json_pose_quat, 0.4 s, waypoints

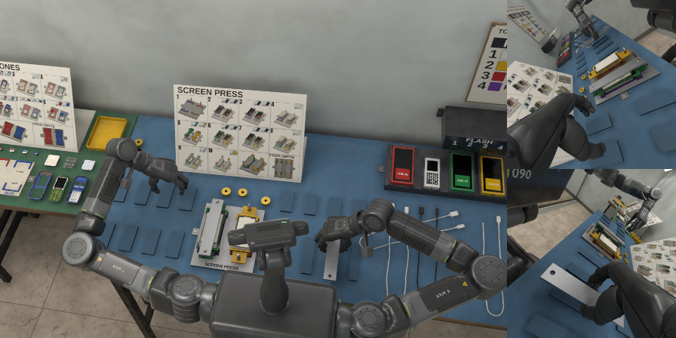R 330 -118 63, 0 2 -100, 0 100 2, 32, tips 15 23 125, 23 69 126, 7 70 125, -10 40 59, -21 40 54. L 431 400 101, 0 0 -100, -18 98 0, 60, tips 15 -9 125, 24 -84 125, 7 -84 125, -9 -40 66, -21 -39 59. Base. Camera -490 -128 1635, 55 15 -82, 18 -98 -6
{"right": {"position": [0.330, -0.118, 0.063], "rotation": [0.000, 0.001, 1.000, 0.011], "gripper": 0.032, "thumb": [0.015, 0.023, 0.125], "index": [0.023, 0.069, 0.126], "middle": [0.007, 0.070, 0.125], "ring": [-0.010, 0.040, 0.059], "little": [-0.021, 0.040, 0.054]}, "left": {"position": [0.431, 0.400, 0.101], "rotation": [0.000, -0.090, 0.996, 0.000], "gripper": 0.060, "thumb": [0.015, -0.009, 0.125], "index": [0.024, -0.084, 0.125], "middle": [0.007, -0.084, 0.125], "ring": [-0.009, -0.040, 0.066], "little": [-0.021, -0.039, 0.059]}, "base": [0.000, 0.000, 0.000]}

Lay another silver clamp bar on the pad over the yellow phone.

{"right": {"position": [0.339, -0.022, 0.085], "rotation": [0.000, 0.001, 1.000, 0.010], "gripper": 0.017, "thumb": [0.016, 0.032, 0.123], "index": [0.023, 0.063, 0.125], "middle": [0.006, 0.065, 0.124], "ring": [-0.010, 0.041, 0.057], "little": [-0.021, 0.042, 0.051]}, "left": {"position": [0.432, 0.401, 0.100], "little": [-0.021, -0.039, 0.060]}}
